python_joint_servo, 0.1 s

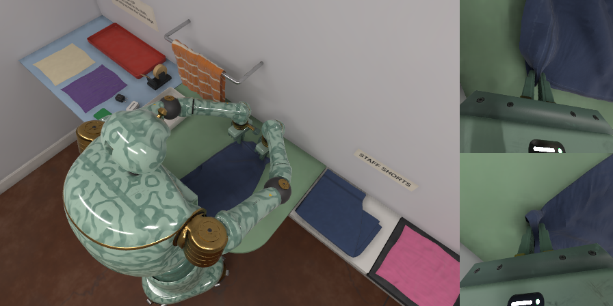R joints 75 13 -79 57 104 -100 -10, 567 -98 23, -8 5 -100, -99 12 8, 12. L joints 76 6 -84 56 101 -96 -18, 564 41 24, 0 -4 -100, -99 12 0, 9. Torso joints 318. Base. Camera -10 -400 1129, 38 34 -86, 66 -75 -1
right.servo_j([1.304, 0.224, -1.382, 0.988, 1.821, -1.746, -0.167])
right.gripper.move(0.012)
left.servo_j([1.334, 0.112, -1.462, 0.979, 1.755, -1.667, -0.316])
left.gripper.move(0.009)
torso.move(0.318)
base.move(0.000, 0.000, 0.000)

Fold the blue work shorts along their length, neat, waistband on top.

right.servo_j([1.301, 0.222, -1.382, 0.982, 1.817, -1.741, -0.172])
right.gripper.move(0.006)
left.servo_j([1.332, 0.111, -1.464, 0.977, 1.753, -1.664, -0.316])
left.gripper.move(0.005)
base.move(0.000, 0.000, -0.001)
